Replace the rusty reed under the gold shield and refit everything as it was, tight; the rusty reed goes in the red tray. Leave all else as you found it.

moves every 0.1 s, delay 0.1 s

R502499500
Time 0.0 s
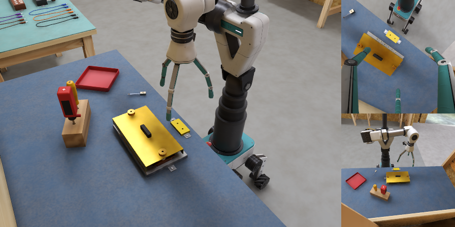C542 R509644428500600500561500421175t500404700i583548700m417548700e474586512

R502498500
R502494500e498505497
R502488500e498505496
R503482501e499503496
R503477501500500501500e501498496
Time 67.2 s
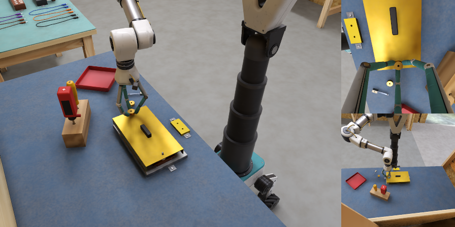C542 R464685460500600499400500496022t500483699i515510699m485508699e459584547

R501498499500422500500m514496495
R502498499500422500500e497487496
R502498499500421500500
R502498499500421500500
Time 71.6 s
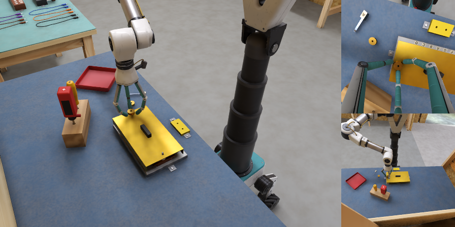C542 R463685460501600500505500400033t500477699i520512699m480511699e458578545

R502499500500580500500
R501499500500579500500
R501499500500579500500e503511507
R501499500500579500500
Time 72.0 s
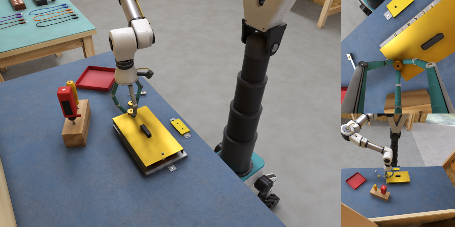C542 R463685460501600500434500425033t500477699i520512699m480511699e459581546

R502499500500580500500
R502499500500580500500
R502499500500580501500e505514507
R501499500500566501500
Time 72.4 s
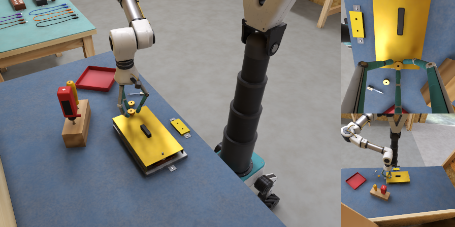C542 R463685460500600499401500514033t500477699i520512699m480511699e461587548

R502499500500543500500
hold
hold
hold
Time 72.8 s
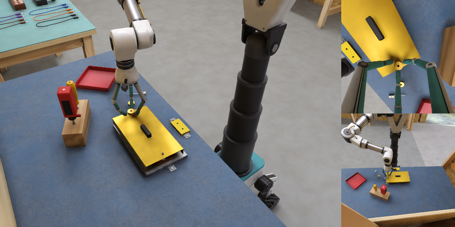C542 R464685460500600499413500549033t500477699i520512699m480511699e461589549

hold
R501498499500497500500t500501500i498499500m502499500
R501498499500494500500t500503500i496497500m504498500
R501499500500491501500
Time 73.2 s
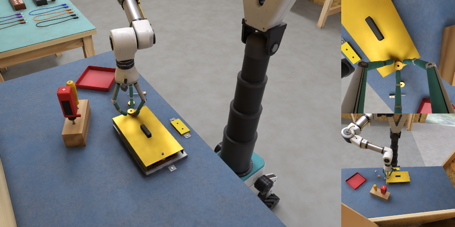C542 R464685460500600499413501549031t500478699i519511699m481511699e461589549

R502499500500491501500t500503500i496498500m504498500
R502499500500490500500t500503501i496498500m499500500
R502499500500487500500t500503501i499500500m499500500
R502499500500470500500t500504500e497491499
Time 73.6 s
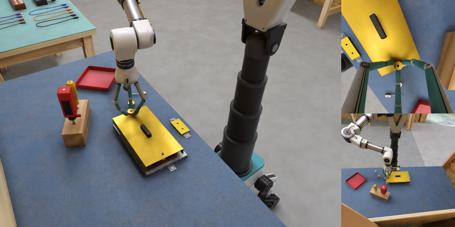C542 R463685460500600499408500539025t500482700i516510700m483510699e461588549

R502499500500449500500t500503499i495496498m505497499
R501499500500433500500t500506497i489492496m510494497
R501499500500425500500t500510496i484489494m515492495
R501498500500423500500t500507498i490493497m510496497e496486496
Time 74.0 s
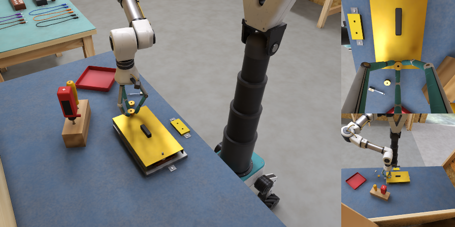C542 R464685460500600499401500486022t500483699i515509699m484508699e460586548

R501498500500422501500
R501498500500422501500i491494497m510496497
R501498500500421500500e496485495
R501498500500421500500
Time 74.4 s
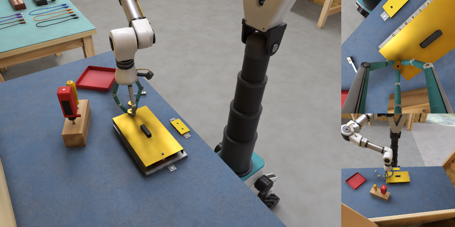C542 R464685460500600499446500416022t500483699i515508700m484508699e459582546

R501498500500421500500
R501498499500422500500
R501498499500422500500e497486494
R501498499500422501500
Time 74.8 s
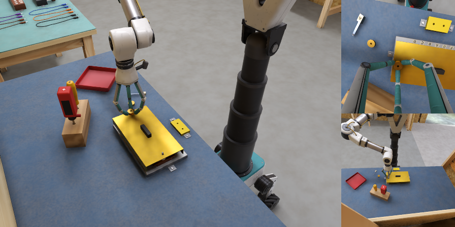C542 R464685460501600500539500408022t500483699i515508700m484508699e458577544

R501498499500421501500
R502498499500421501500i489495496m511496496e498487494
R502498499500421500500t500509497i488494496m512496496
R502498499500421500500t500508497i489495496m511496496
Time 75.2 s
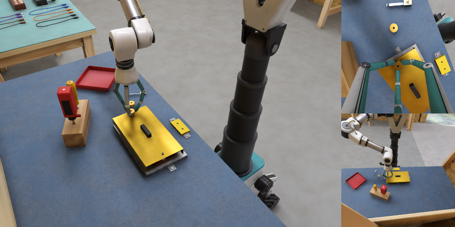C542 R463685460500600500592500460022t500483699i515508700m484508699e457574543

R502498499500422500500t500509497i488494496m512496496e498486495
R502498499500422500500t500510497i486493495m513494496
R502498499500422500500m514494495
R503498500500421500500
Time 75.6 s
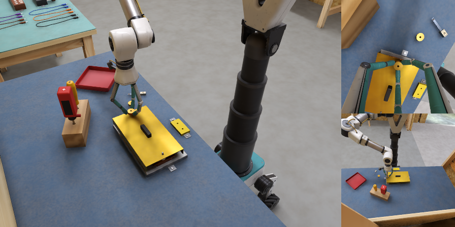C542 R463685460500600501585500553022t500483699i515509700m484508699e456568540

R503498500500421500500i485492495e499486497
R503498500500421500500
R503498500500426500500
R503498500500446500500
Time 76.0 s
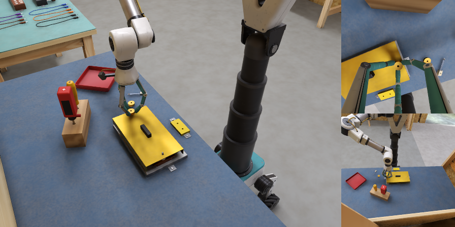C542 R463685460500600500524500597022t500483699i515508700m484509699e456565538

R502498500500469500500
hold
R502498501
hold
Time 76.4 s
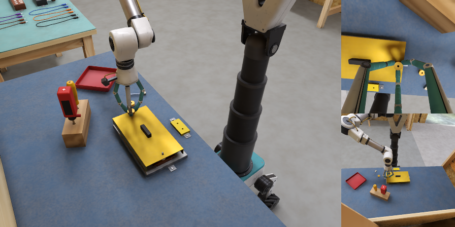C542 R463684459500600500487500599022t500483699i515509700m484509699e456564537

hold
R502498501500505500500t500505499i492496498m507497498
R502498501500513500500t500501500i500500501m500500501
R502498500500533500500t500499500i501501500m499501500e500502505
R502499500500554500500t500499499i501501499m499501499
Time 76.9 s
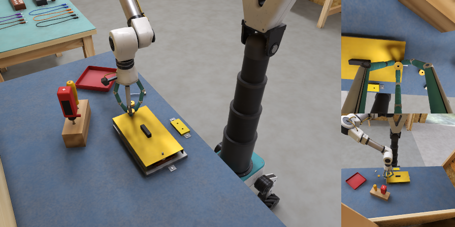C542 R463684460500600500492500600023t500482699i516508700m484509700e456564538

R502499500500569500500t500498499i501502499m498501499
R501499500500576500500t500497500m497501500
R501499500500579500500t500497500i502502500e501511508
R501499500500580500500
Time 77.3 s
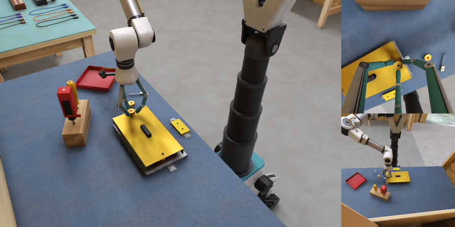C542 R464684460500600500563500578030t500479699i518510700m481511699e456568540

R501499500500580500500t500499500i502501500
R502499500501579500500t500499501
R501499500500579500500m499501500e502513507
R501499500501579500500
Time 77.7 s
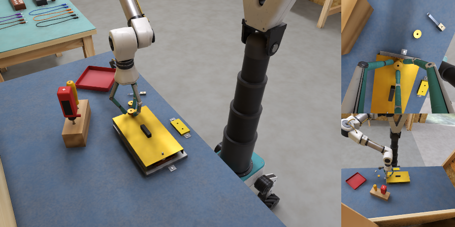C542 R463684460500600500599500512033t500477699i520512700m481511699e457571541

R501499500500580500500
R501499500500580500500e502512507
R502499500500580500500
R501499500500579500500
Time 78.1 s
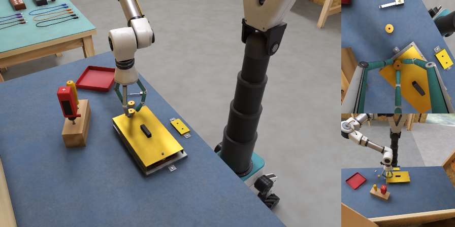C542 R463684460501600500573500431034t500477700i520512700m480512699e457575543

R502499500500579500500e503513507
R502499500500579500500
R502499500501579500500
R501498500500580500500e503511506
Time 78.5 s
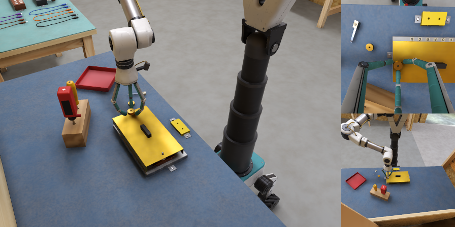C542 R464684460501600500494500400034t500477700i520512700m480512699e458579545

R501499500500580500500
R501499500500580500500
R502499500500579500500e504514506
R502499500500579500500
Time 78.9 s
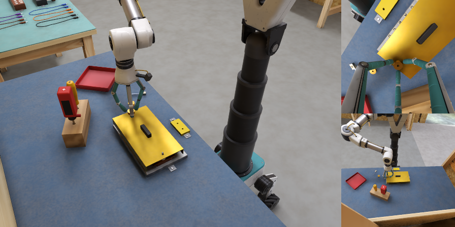C542 R463684460501600499413500451034t500477700i520512700m480512699e460584547

R501498500500579500500e503510505
R502499500500576500500
R501498500500555500500
R502499500500532500500
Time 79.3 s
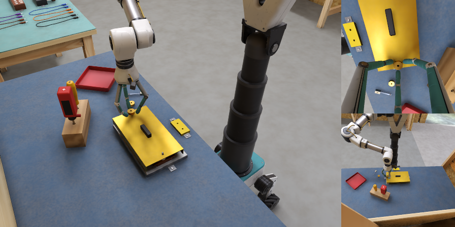C542 R463684460500600499403500524034t500477700i520512700m480512699e461587548

hold
hold
hold
hold
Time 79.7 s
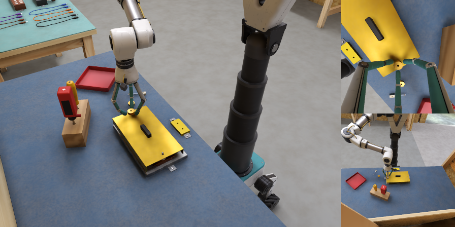C542 R463684460500600499413501550034t500477700i520512700m480512699e461588549

R502499499500497501500t500505500i495497500m504498500
R502499499500494501500
R502499499500491500500t500505500i495497500m504498500
R501499500500490500500t500501500i495497500m504498501
R501499500500490500500i499499500
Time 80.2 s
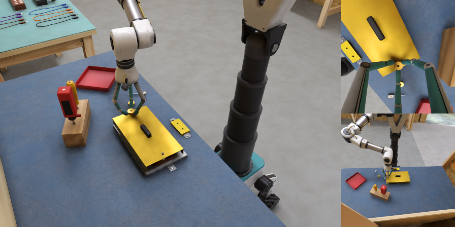C542 R464684460500600499411500546025t500481700i516509700m483510699e461588549

R501499501500487500500t500505498i495496497m504498498
R501499500500470500500t500510497i490494496m509496496
R501499500500449500500i489493496m509496496e497490498
R501498500500433500500t500508498
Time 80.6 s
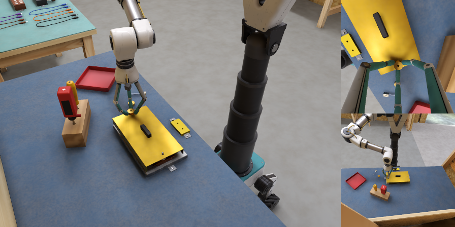C542 R464684460500600499403500524022t500483699i515510700m484508699e461587548

R501498500500425500500i490492496m509497497
R501498500500423500500m510497497e496486496
R501498500500422501500i491492496m510498497
R501498499500422501500e496485495
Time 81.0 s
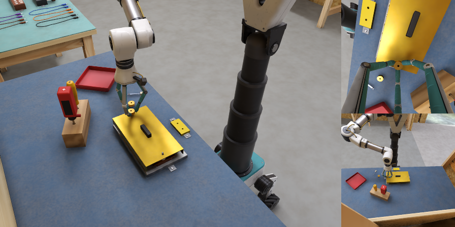C542 R463684460501600500415500447022t500483699i515509699m484508699e459582547

R502498499500421500500
R502498499500421500500
R502498499500421500500e497487495
R502498499500422500500
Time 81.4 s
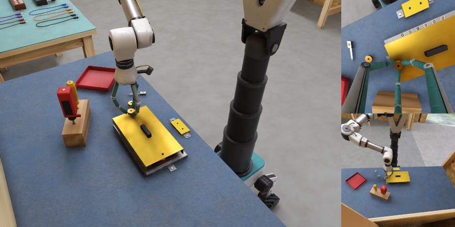C542 R463684460501600500475500403022t500483699i515509699m484508699e458579546

R502498499500422500500e497485494
R502498499500422500500t500509497i490491496m512497496
R502498499500421500500t500510497i488490496m513496496
R502498500500421500500t500511497i487490495m514496495e498488495
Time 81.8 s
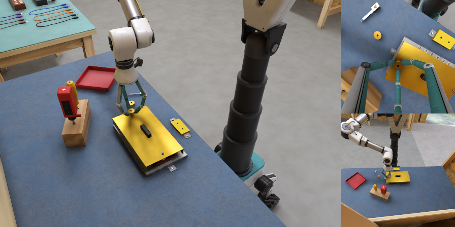C542 R463684460501600500558500418022t500483699i515509699m484508699e457575543

R502498500500421500500
R502498500500421500500e498486495
R502498500500422500500t500507498i490492496m509498497
R502498500500422500500
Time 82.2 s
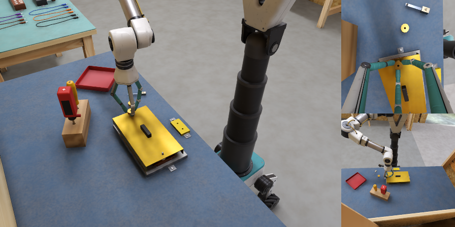C542 R463684460500600501600500492022t500483699i515509700m485508699e457571541

R502498500500422500500e499488496
R502498501500421500500
R502498501500421500500e499487495
R502498501499421500500
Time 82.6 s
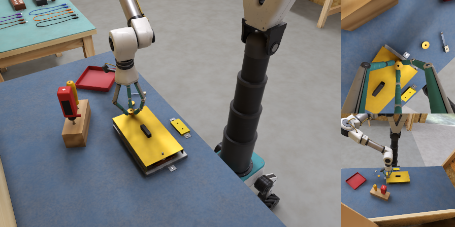C542 R463684460500600501571499570022t500483699i515509700m485509699e456567539

R502498500499426500500t500509498i488492496m510496497e499487496
R501498500500446500500t500510497i486492495m511496496
R501499500500469500500t500511497i484491494m512494496
hold
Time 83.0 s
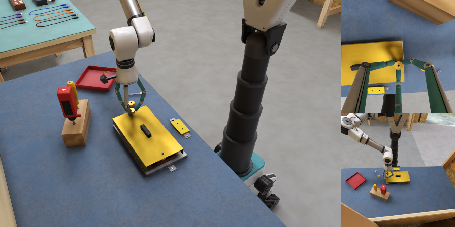C542 R464684460500600500498500600022t500483699i516508700m486509699e456563538

Rt500507498i489493496m508497498
hold
hold
R501498500m508496497
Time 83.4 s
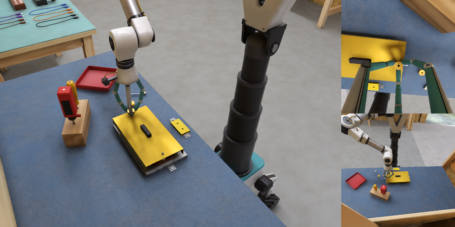C542 R464684460500600500487500599022t500483699i516509700m485509699e456563537

R501496500
R501495500
R501493500
R502492500
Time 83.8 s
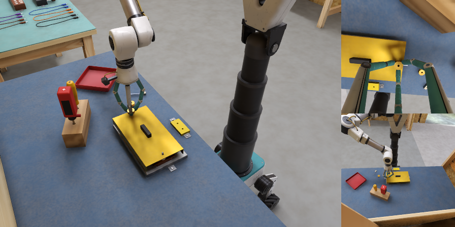C542 R463684460500600500487500599022t500483699i516509700m485509699e456563538

R502491500
R502493500
R502495500
hold
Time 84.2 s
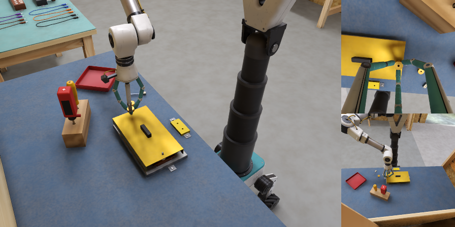C542 R463681460500600500487500599022t500483699i516509700m485509699e456561538

hold
hold
Ri488493496
hold
hold
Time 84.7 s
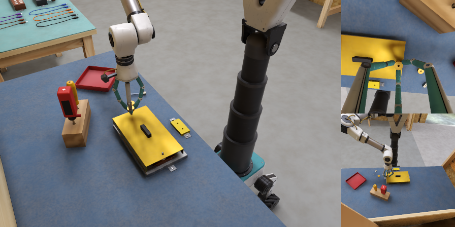C542 R464681460500600500487500599022t500483699i516509700m485509699e456561538

R496498505500510501500
R490498511500521501500
R480498521500538500500
R473498528500552500500e502503533
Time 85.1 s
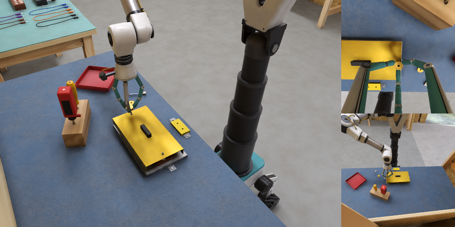C542 R462681462499600500500500600022t500483699i516509700m485509699e456562540

R467497533500562500500e502502536
R464497535500568500500e504503538
R464498537501570500500i486492495m510495497e505504537
R464497537501570500500t501509497i485491494m511495496e506504536
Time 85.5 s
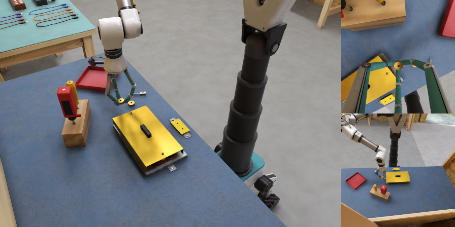C542 R450681474500600500570500572022t500483699i515509700m485509699e457563554

R464497537501570500500t501510497i484490494m513494496e506503531
R464498537501570500500t501510497e507503531
R464497537500570501500i485491494e507501529
R465499535500570501500t501509497e507501526
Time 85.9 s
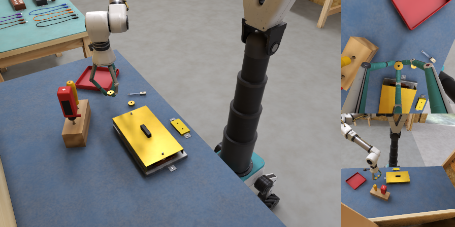C542 R439680484501600500599499512022t500484699i515509700m485509699e459564561

R470509531501570501500e505506517
R476520524501570500500e503513507
R484532516501569500500e501517499
R491538510500565500500e500519494
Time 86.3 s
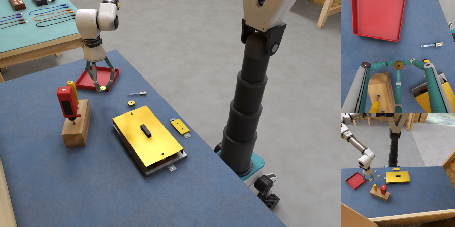C542 R429685495501600501573500431022t500484699i515509700m485509699e461566567

R497535505500552501500
R500528502500537501500
R501521500500521501500
R502515500t501506499i489493496m508497498
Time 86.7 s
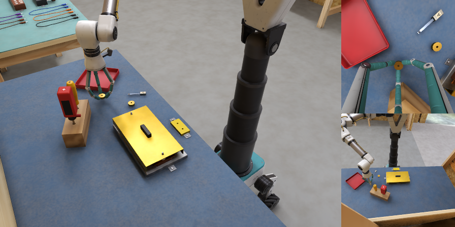C542 R428695496501600500534500406022t500484699i515509700m485509699e461570565

R502509499
R502504500500501500500i487492495
hold
hold
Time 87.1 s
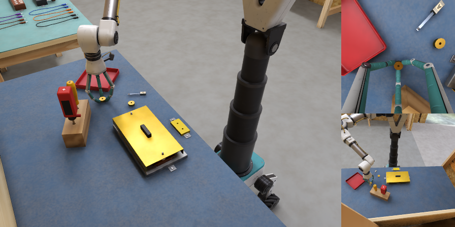C542 R428699496501600500529500404022t500483699i515509699m485509699e461573564

hold
Rt500503499i493496498m505498499
R501498500t500499500i500500501m500500501
Ri501500500m499500500
R501497500t500499500i501501500m499501500
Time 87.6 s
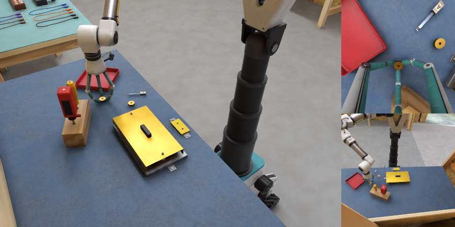C542 R428698496501600500529500404025t500482700i516510700m484510700e461573564

R501495500t500498500i502501499m498501499
R502491500t500497500m498502500
R502482500500503500500t500494500i505502500m495503500
R502472499500506500500t500495500i504502500m496502500
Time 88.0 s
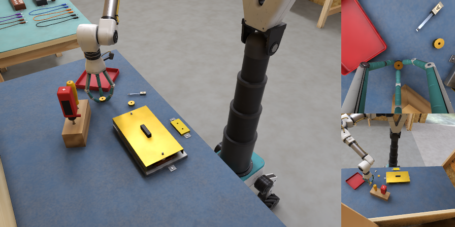C542 R428697496501600500529500404030t500479700i518511699m481511699e461572564

R506458494500514500500
R512448487500521500500t500499500e501480510
R525453472500526500500e498484499
R538465456500529500500e494490482
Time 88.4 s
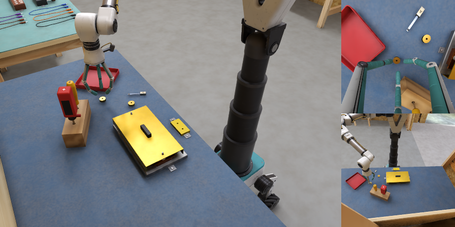C542 R429684494501600500513500401038t500475700i522513699m478513699e461568568

R548479445500530500500e492499470
R551486439500531500500e491500462
R553489439500531500500
R553489438500531500500
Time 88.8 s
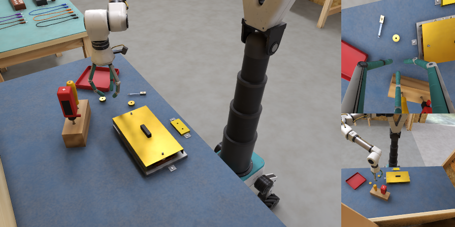C542 R443677477500600500480500402038t500475700i522513699m478513699e459566561

R553489438500530500500
R553490438500530499500e497507447
R553490439500531500500e499505446
R552490439500531500500e502506444
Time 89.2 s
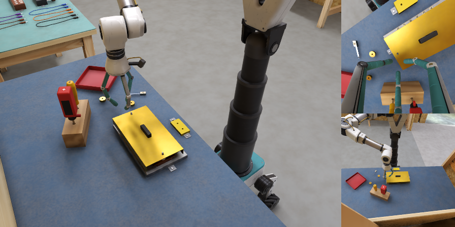C542 R459674457500600500449500414038t500475700i522513699m478513699e457568544

R551494441500531500500e505508445
R547500446499530500500e508512447
R535510461499526500500
R521517477499520500500
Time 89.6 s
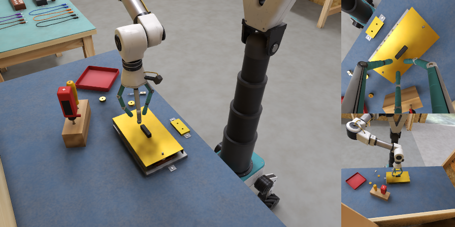C542 R474673438500600500423500436038t500475700i522513699m478513699e457570525

R509515491499512500500
R504510498
R502503500500502500500
hold
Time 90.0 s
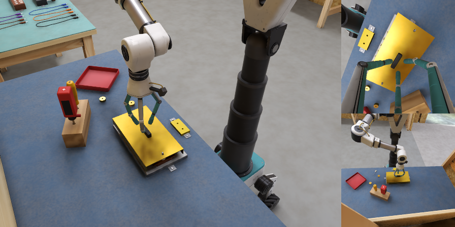C542 R477678434500600499415500447038t500475700i522513699m478513699e459574519

hold
hold
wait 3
R501503500t500502499i497498499m502499499
R502507500t500507498i492495498m508496498
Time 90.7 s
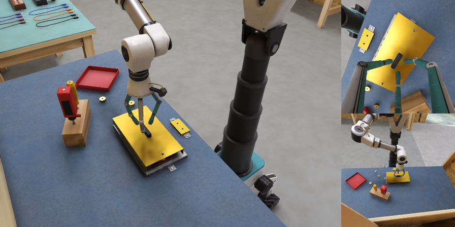C542 R477678434500600500415500447038t500475700i522513699m478513699e459574518

R502511500t500501500i499499500m501499500
R502514500t500504499i495497499m505497499
R501515500t500497501i503502501m497502501
R501516500i503502501
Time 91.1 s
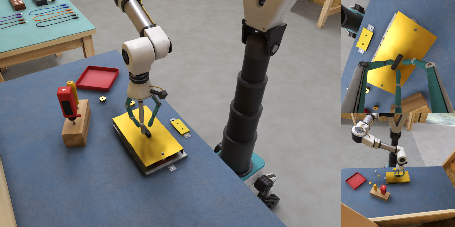C542 R478682434500600500415500447026t500480698i516509698m483510698e460577518

R501511500t500497501
R502506500
hold
hold
